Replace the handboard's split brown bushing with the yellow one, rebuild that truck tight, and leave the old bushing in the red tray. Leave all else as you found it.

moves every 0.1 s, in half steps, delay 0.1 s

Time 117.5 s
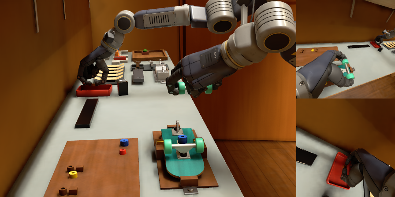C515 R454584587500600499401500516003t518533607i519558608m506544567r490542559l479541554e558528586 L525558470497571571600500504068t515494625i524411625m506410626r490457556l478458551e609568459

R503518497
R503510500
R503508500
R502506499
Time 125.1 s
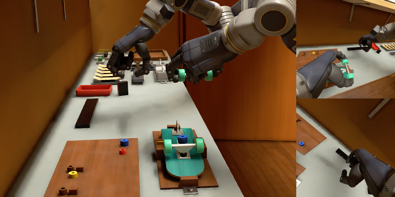C515 R488562513500600500401500488013t517527607i518567608m506543574r491540566l479539560e558535577 L525551470497571571600500504068t515493624i524410625m506410626r490457556l478458551e610568434

hold
hold
hold
hold
Lt501488500
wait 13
Lt502488499
hold
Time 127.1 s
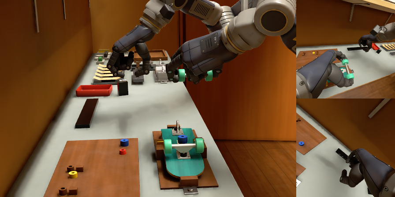C515 R488562513500600500401500488013t517527607i518567608m506543574r491540566l479539560e558535577 L525551470497571571600500504068t515493624i524411625m506410626r490457556l478458551e610568434

hold
Lt501488500i500507501
Lt500488500 B499503500
B498511500
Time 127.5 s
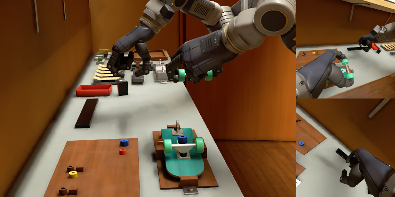C515 R488562513500600500401500488013t517527607i518567608m506543574r491540566l479539560e558535577 L525551470497571571600500504068t516493624i524410625m506410626r490457556l478458551e610568434

L503500497 B497522500
B495533500
B493542500
B492549500
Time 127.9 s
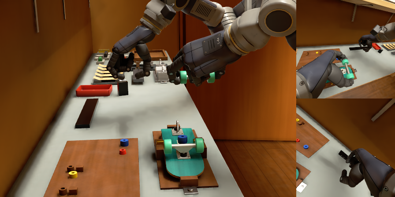C515 R488562505500600499401500488013t517527607i518567608m506543574r491540566l479539560e559535568 L526551462497571570600500504068t515493624i524411626m506410626r490457556l478458551e611569425

B492554500
B491559500
B490562500
B490563500
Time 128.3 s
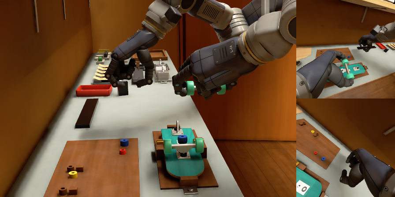C515 R490562480500600500401500488013t517527607i518567608m506543574r491540566l479539560e560535543 L527551437497571571600500504068t515493624i524411626m506410626r490457556l478458551e612569401

B490562500
B491560500
B491557500
B492551500
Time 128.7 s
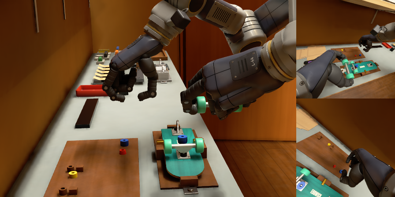C515 R491562451500600500401500488013t517527607i518567608m506543574r491540566l479539560e562535515 L529551408497570571600500504068t515493624i524411626m506410626r490457556l478458551e613569372

B493544499
Lt501488500i499507500 B495535500
B496526500
B497516500
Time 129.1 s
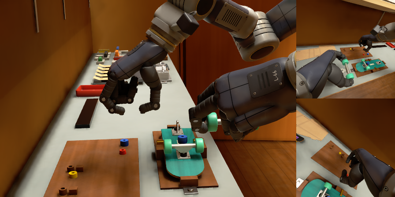C515 R492562430500600500401500488013t517527607i518567608m506543574r491540566l479539560e563535495 L530551387498570571600500504068t515493624i524411626m506410626r490457556l478458551e614569352

Li500507500
hold
hold
hold
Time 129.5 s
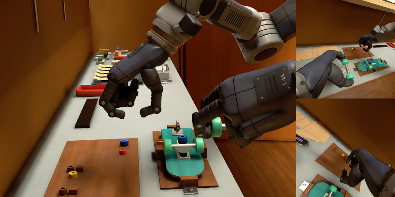C515 R493562427500600500401500488013t517527607i518567608m506543574r491540566l479539560e563536491 L530551384498571571600500504068t515494624i524411626m506410626r490457556l478458551e615569348

hold
hold
hold
hold
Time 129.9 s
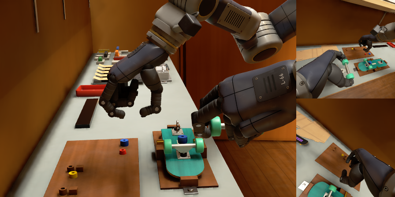C515 R493562427500600500401500488013t517527607i518567608m506543574r491540566l479539560e563535491 L530551384498571571600500504068t515494624i524411626m506410626r490457556l478458551e615569348

hold
hold
hold
hold
R492504499
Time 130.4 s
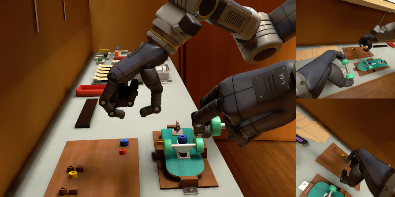C515 R493562427500600500401500488013t517527607i518567608m506543574r491540566l479539560e563535491 L530551384498571571600500504068t515494624i524411626m506410626r490457556l478458551e615569348

R482510500
R467516499
R452522499
R436528497
